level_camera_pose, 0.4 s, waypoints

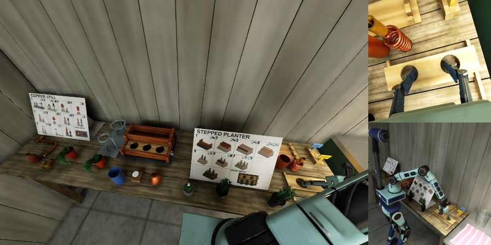R 696 732 263, 4 94 33, 99 0 -14, 90. Base. Camera 759, 0 71 71, 100 0 0
R674683316504594533599500486090 B500500500

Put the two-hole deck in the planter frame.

R674683316505594533599500486050
